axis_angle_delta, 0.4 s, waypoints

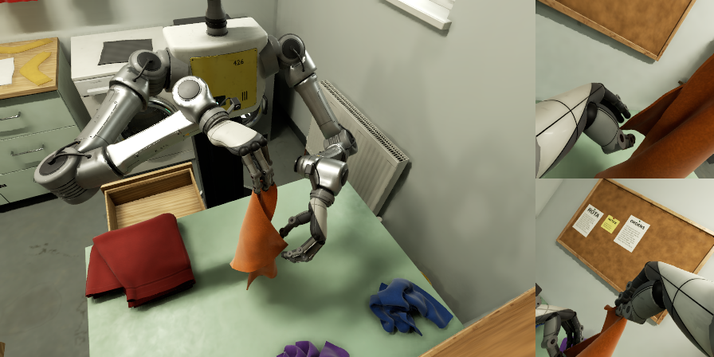R 627 -75 1292, 58 21 -79, 74 27 61, 0, tips 16 39 135, 25 51 135, 8 53 136, -11 52 132. L 679 -38 1084, -1 -87 -50, -100 1 0, 30, tips 15 -27 134, 25 -74 135, 7 -74 135, -11 -74 131. Base. Camera 978 -244 1748, -59 29 -75, 39 92 5

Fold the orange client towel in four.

right position: 0.0 0.0 0.0; rotation: -0.94 -0.32 0.14 0.1; thumb: 0.7 4.6 -2.5; index: -0.7 -2.2 -1.2; middle: -0.3 -1.4 -0.8; ring: 0.0 0.0 0.0
left position: 0.0 0.0 0.0; gripper: 1.9; thumb: 0.1 -0.5 0.0; index: 0.0 0.7 0.0; middle: 0.0 0.7 0.0; ring: 0.0 0.9 0.0
base: 0.0 0.0 0.0
